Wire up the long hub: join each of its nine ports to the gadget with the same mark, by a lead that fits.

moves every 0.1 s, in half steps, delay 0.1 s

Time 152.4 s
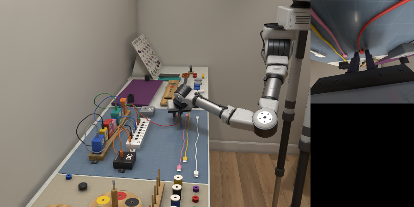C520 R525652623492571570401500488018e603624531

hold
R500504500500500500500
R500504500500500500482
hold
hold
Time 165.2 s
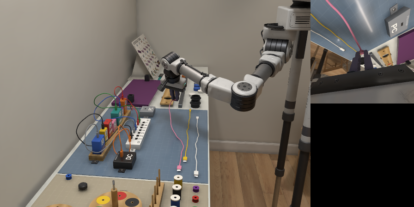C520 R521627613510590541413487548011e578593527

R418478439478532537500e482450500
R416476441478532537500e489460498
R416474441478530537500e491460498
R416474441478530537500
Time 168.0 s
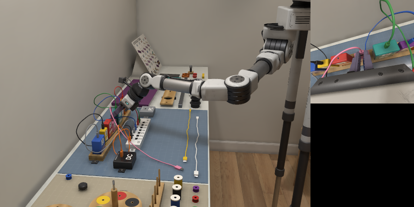C520 R452632578429570513519501598011e574589529

R502500515
hold
R501494490
R501490480
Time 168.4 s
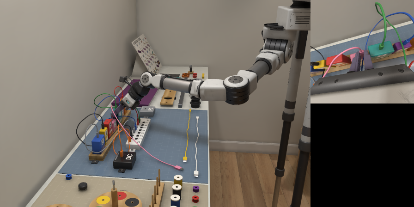C520 R452632580429570513518501598011e573590530

R500488476
R497488479e505486491
R496492486
hold
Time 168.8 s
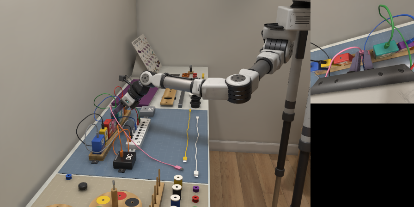C520 R452630576429570513519501598011e574588528

hold
hold
R499504492500498503500
R498510485
R498516487500500503500
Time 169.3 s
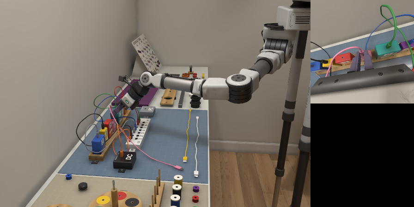C520 R452630574429569512518501598011e574588528

R500516494
R500510500
hold
R500500506
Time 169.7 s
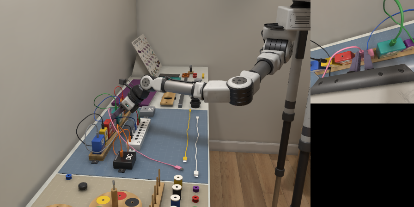C520 R452633573428568512518501598011e575590528

R501500508
R501500511
R502500510
hold
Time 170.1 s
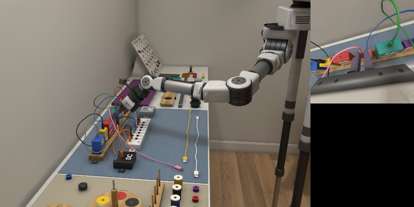C520 R452633575428568512518501598011e575590528

hold
R500504500
R500508500
hold
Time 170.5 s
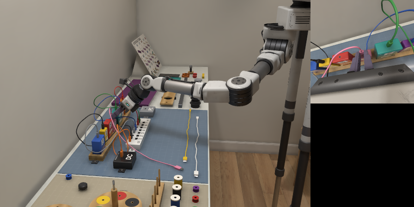C520 R452633575428568512518501598011e575591528

hold
R500504503
hold
R500506503
R502508501
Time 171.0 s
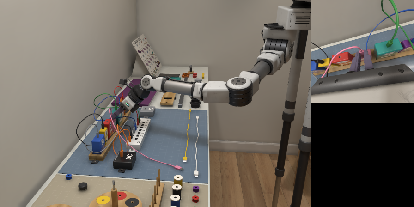C520 R452633576428568512518501598011e575591528

hold
R502508501
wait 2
R500516503501500496500
R500526503
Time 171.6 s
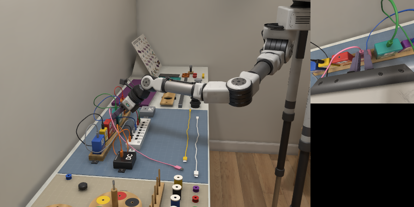C520 R452633576427568512518501598011e575591529

R500532503498500496500
R500534500e496502505
hold
R500530500499500492500
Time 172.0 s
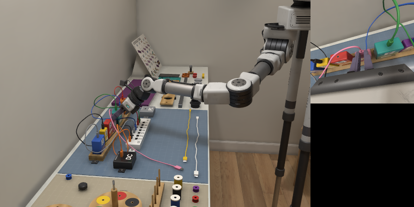C520 R452635576427567512518501598011e575592529

R502518501499500492500
R502506501500500494500
R502504501
hold
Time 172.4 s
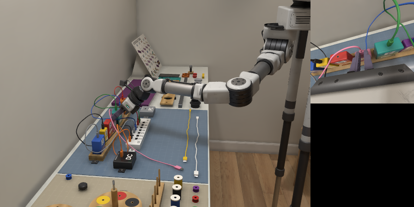C520 R452635576427568513518501598011e575591529

hold
hold
R502504501500500500510
R502504501500500500506
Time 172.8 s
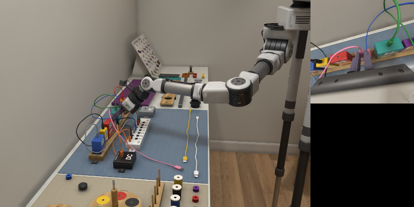C520 R452635576428568513518501598011e575591529

hold
hold
hold
hold
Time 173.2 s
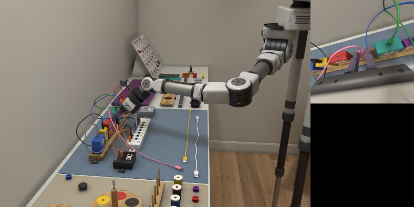C520 R452635576428568513518501598017e575591529

hold
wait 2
R514488496
R529472494498500499500
R539454492497502495500
